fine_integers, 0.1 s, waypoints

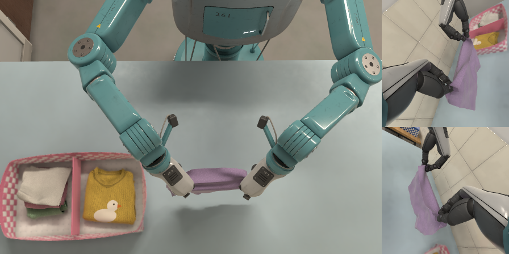R 650 -160 1059, 1 0 -100, 76 65 1, 0, tips 15 35 126, 21 49 125, 6 48 126. L 650 14 1054, 0 1 -100, -77 64 0, 0, tips 18 -41 124, 22 -54 126, 4 -46 122. Base. Camera 741 -132 2042, -23 0 -97, -1 100 0
65000,-16044,105939,13168,28409,22,0,1550,3530,12556,2089,4877,12515,553,4820,12579,65036,1370,105395,-13390,28381,101,0,1802,-4076,12379,2212,-5377,12593,403,-4604,12180,0,0,0

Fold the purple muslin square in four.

64955,-15999,105968,13177,28403,16,81,1956,7129,10864,1811,2718,11418,490,3643,11941,65021,1454,105363,-13302,28387,95,0,1934,-6751,10997,1874,-3099,11486,495,-4326,12007,6,31,-2
